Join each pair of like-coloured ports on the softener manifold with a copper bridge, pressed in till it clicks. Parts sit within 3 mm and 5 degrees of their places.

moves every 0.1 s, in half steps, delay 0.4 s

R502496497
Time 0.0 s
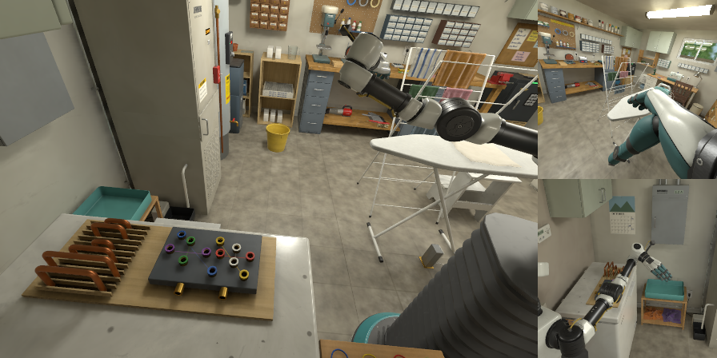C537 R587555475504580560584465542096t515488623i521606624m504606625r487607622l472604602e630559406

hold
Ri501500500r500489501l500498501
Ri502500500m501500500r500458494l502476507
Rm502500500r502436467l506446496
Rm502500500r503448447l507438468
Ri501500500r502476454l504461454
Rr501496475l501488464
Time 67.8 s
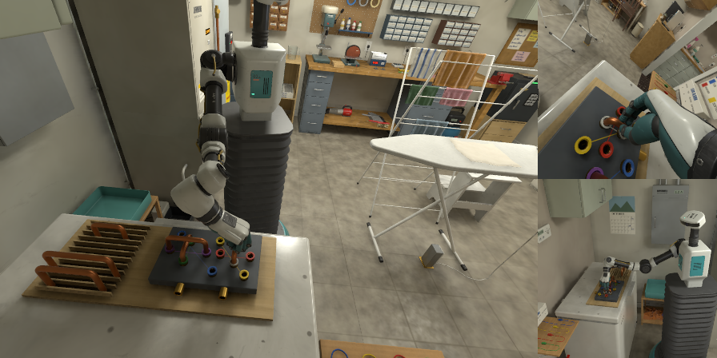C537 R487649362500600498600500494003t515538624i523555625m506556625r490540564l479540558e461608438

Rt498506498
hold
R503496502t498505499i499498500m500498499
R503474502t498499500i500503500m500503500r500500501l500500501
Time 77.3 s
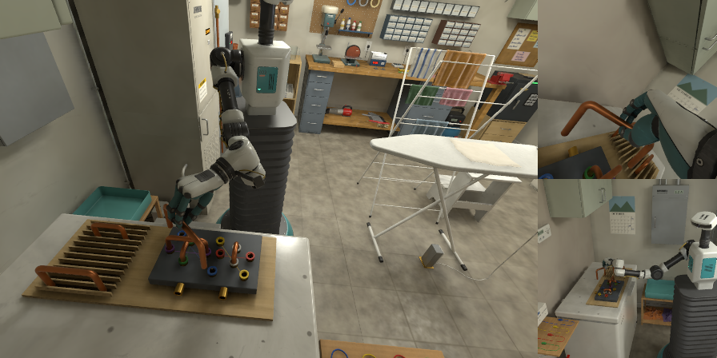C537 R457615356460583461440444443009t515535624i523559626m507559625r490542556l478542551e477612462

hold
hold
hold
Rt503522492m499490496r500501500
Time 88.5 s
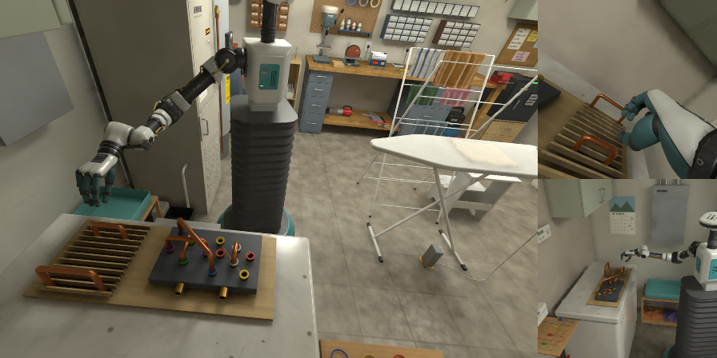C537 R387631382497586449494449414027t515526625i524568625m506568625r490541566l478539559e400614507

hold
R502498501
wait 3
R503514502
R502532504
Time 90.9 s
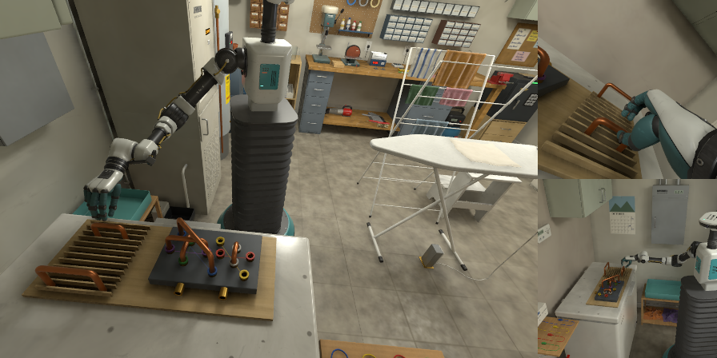C537 R387646382497586448495448415027t515526625i524568625m506568625r490541566l478539559e406620506

R501504498
hold
hold
hold
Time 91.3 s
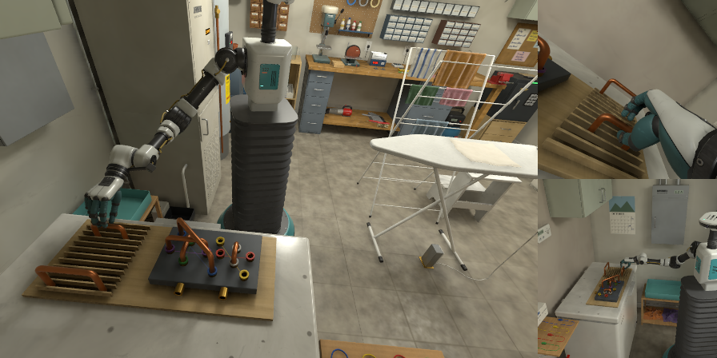C537 R387652380496586449494449414027t515526625i524568625m506568625r490541566l478539559e410621503

hold
Rt500507500i500495500m500495500
hold
Ri500495500m500495500
Rt500505500i500495500m500495500
Rt500505500i500495500m500495500
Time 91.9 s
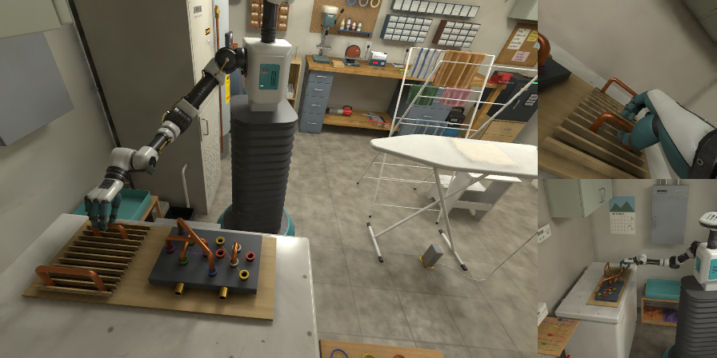C537 R387653379497586449495449414027t515526625i524568625m506568625r490541566l478539559e411621502

Rt500505500i500495500m500495500
Rt500505498i500498499m500498499
Rt501514495i499494498m500494497r500500498l501501498
Rt502522491i498491496m499491495r500500497
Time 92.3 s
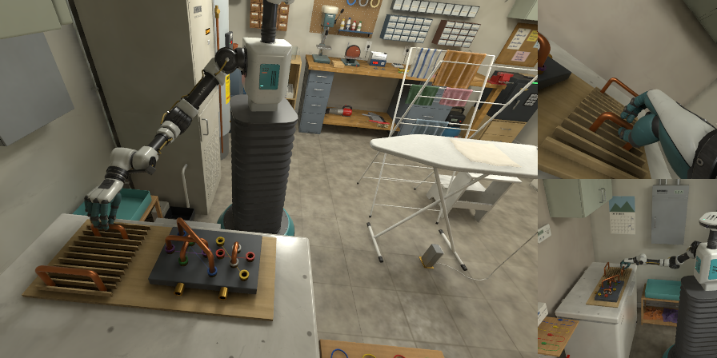C537 R387653379497586449495449414014t515533625i524562625m506562625r490541566l478539559e411621502

Rt503523491i498489496m499489495l501501497
R503492502t503523491i498488496r500500497
R502478504m500489495r500500497l501500498
R502460504l500500498
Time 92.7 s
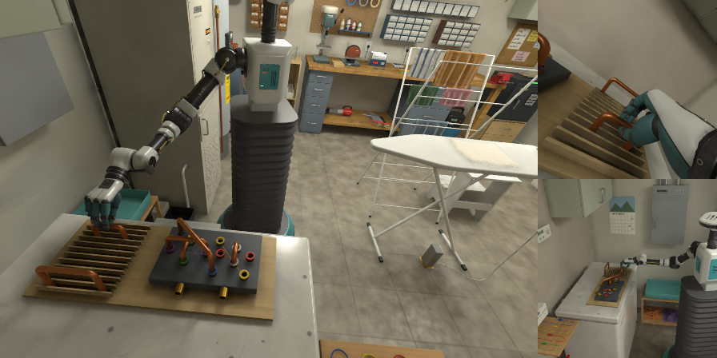C537 R386653379497586449495449414011t515535624i524560625m506560626r490541565l479539558e411621502

R500434503r500500497l500500498
R503414502
R503396502r500501497l500501498
R503386502
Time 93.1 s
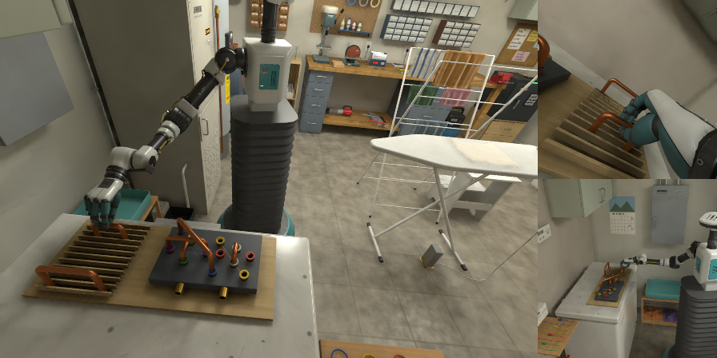C537 R386650379497586449495449414010t515535624i524560625m506560625r490541561l479540555e409621502

R506382502
R514388500r500501498l500501498
R545414495
R579446490
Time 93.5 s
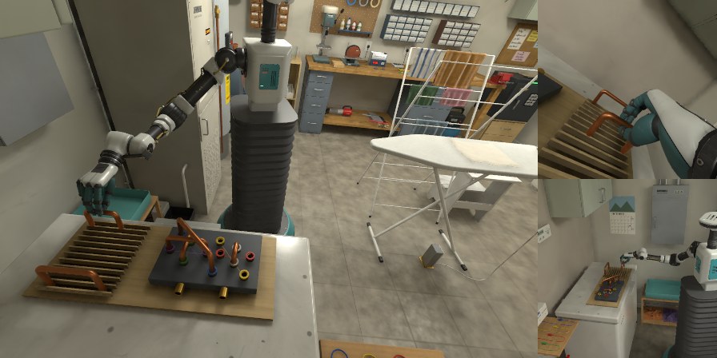C537 R386632379496586449495449414010t515535624i524560625m507560625r490541558l478541553e404615503

R606476485
R612490484
R615496484
R612498484
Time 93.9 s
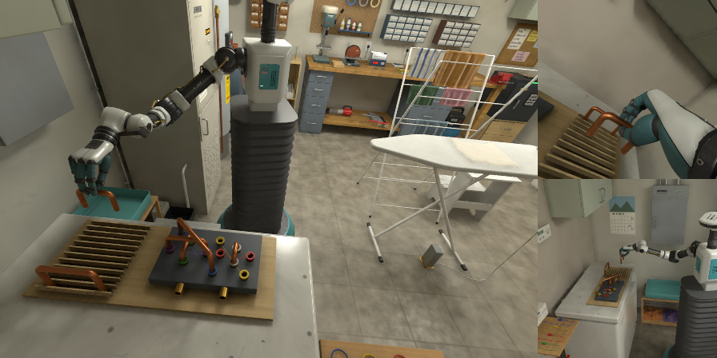C537 R391616378497586449495449414010t515535624i524560625m507560625r490542556l478542551e402611501

R612498484
R612498484
R615498484
R615498484
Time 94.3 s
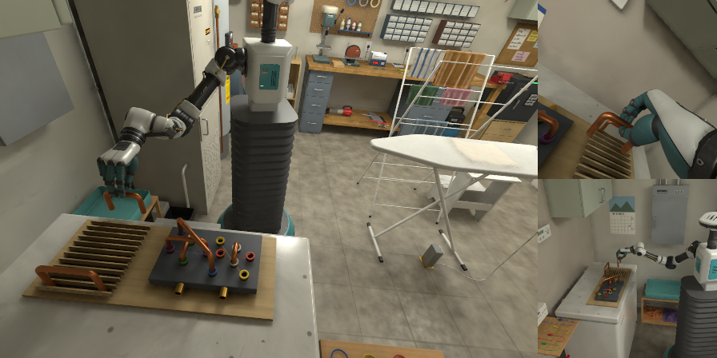C537 R413615375497586449494449414010t515535624i524560625m507560625r490542556l478542551e416619494

R614498485
R612498484
R612498484
R612496484
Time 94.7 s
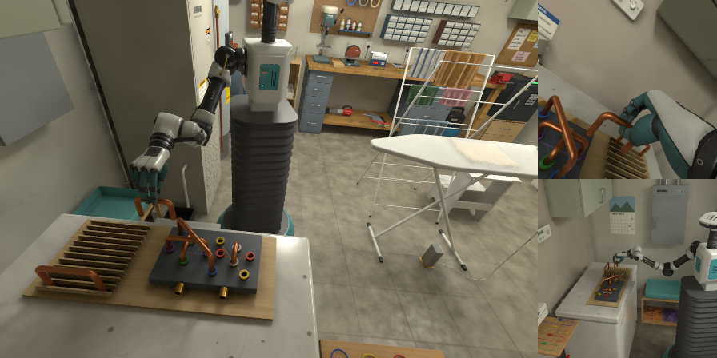C537 R435616371497586449494449414010t515535624i524560625m507560625r490542556l478542551e436625487

R611496486
R614498485500498500500
R609498485
R601498486
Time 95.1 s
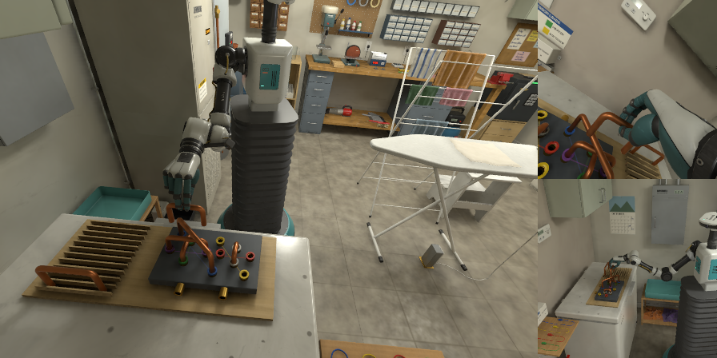C537 R459616367496586449495449414010t515535624i524560625m507560625r490542556l478542551e462625482

R580498491
R556496493
R530496499
hold
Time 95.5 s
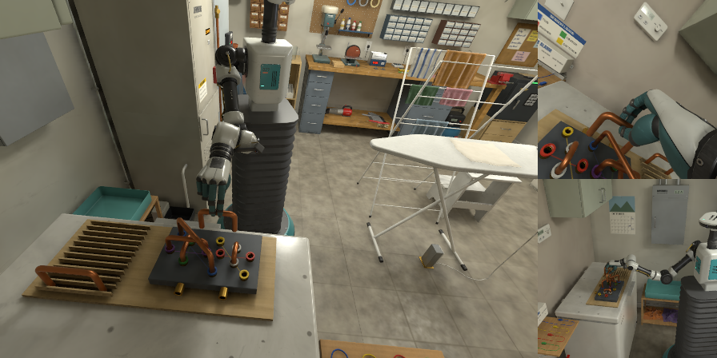C537 R478616364497586449495449414010t515535624i524560625m507560625r490542556l478542551e475622481

hold
hold
hold
R502496501
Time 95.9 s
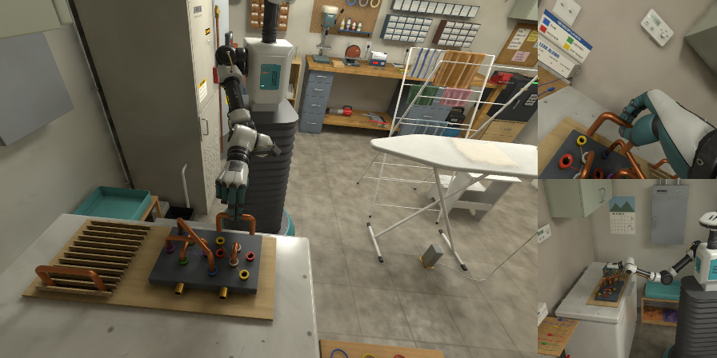C537 R488616362497586449495449414010t515535624i524560625m507560625r490542556l478542551e483619481

hold
hold
hold
hold
R502514504
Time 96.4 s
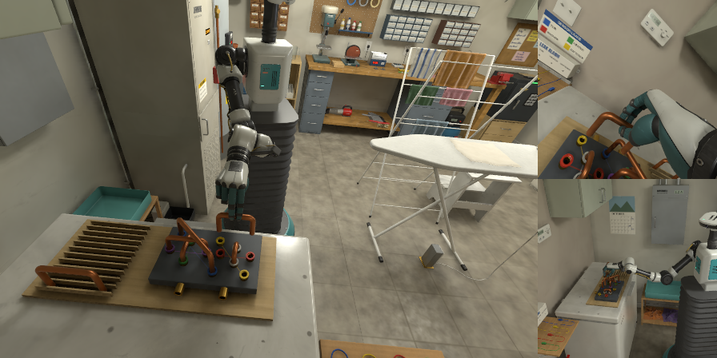C537 R487616362497586449495449414010t515535624i524560625m507560625r490542556l478542551e483619481

R501534506497500500500
R501560506496502499500
R501568506494502501500
R501576506494502501500
R501570506494500501500
R501558506496500499500
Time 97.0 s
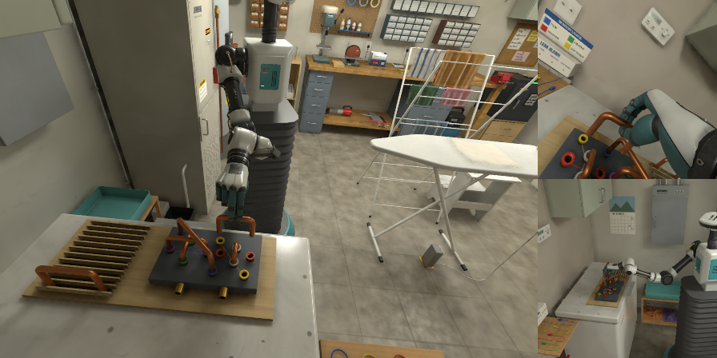C537 R487620362497586449495449414010t515535624i524560625m507560625r490542556l478542551e483620482

R502540504496500499500
R500518503
hold
hold
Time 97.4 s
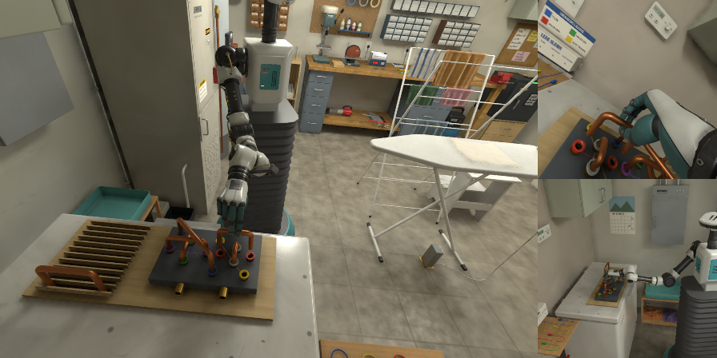C537 R487636363496584445495445416010t515535624i524560625m507560625r490542556l478542551e480626487

hold
hold
hold
hold
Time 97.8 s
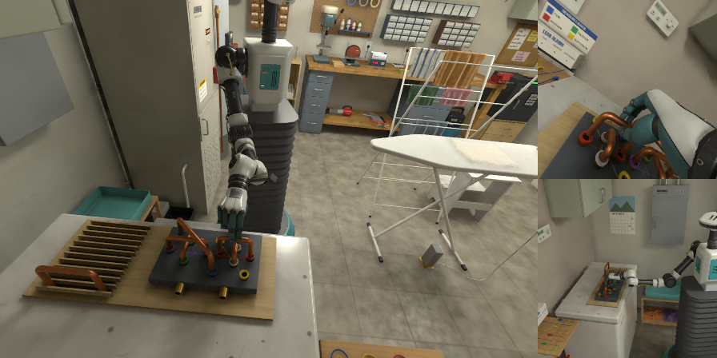C537 R487640363496583444494444417010t515535624i524560625m507560625r490542556l478542551e480627488

R500494503
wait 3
R503498502503500500500
R502500501506498499500
R502504501506498499500
R500506503
R502508504
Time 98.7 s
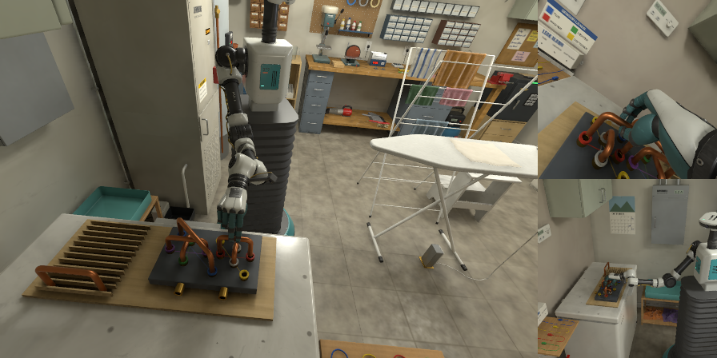C537 R487640363496583444494444417010t515535624i524560625m507560625r490542556l478542551e480627488

R500508503
R500508503
R500508503
R503506502
